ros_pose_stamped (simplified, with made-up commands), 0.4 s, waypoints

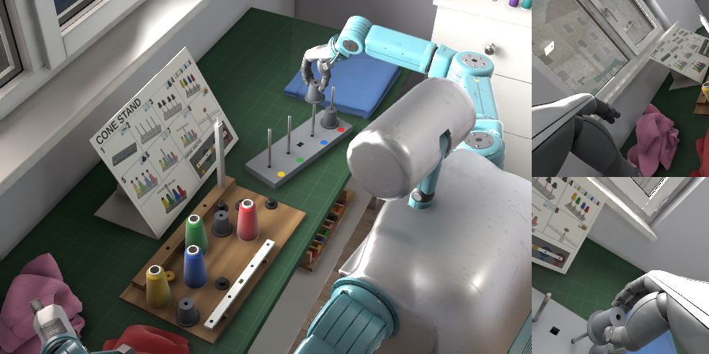R 615 -495 930, 2 1 -100, 97 -26 1, 25, tips 15 26 124, 24 66 125, 6 67 125. L 515 459 996, 34 -14 -93, -88 31 -36, 96, tips 15 12 123, 21 -106 124, 4 -106 125. Base. Camera -173 812 2034, 43 -59 -69, -81 -59 0
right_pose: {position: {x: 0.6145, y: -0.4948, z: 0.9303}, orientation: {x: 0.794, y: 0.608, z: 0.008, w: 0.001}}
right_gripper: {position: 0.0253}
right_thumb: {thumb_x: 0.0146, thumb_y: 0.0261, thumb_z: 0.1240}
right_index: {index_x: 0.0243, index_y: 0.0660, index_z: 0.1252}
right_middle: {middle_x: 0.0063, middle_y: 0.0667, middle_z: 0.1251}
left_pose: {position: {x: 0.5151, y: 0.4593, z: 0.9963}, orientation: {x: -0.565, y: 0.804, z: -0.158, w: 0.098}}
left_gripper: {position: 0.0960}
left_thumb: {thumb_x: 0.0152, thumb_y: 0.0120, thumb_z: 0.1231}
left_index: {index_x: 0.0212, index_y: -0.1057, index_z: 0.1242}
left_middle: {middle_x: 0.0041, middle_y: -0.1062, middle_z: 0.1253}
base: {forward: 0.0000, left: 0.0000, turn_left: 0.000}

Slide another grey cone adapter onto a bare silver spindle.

right_pose: {position: {x: 0.6144, y: -0.4937, z: 0.8508}, orientation: {x: 0.794, y: 0.608, z: 0.008, w: 0.001}}
right_gripper: {position: 0.0103}
right_thumb: {thumb_x: 0.0154, thumb_y: 0.0423, thumb_z: 0.1199}
right_index: {index_x: 0.0224, index_y: 0.0589, index_z: 0.1237}
right_middle: {middle_x: 0.0060, middle_y: 0.0577, middle_z: 0.1220}
left_pose: {position: {x: 0.5152, y: 0.4593, z: 0.9961}, orientation: {x: -0.565, y: 0.804, z: -0.158, w: 0.098}}
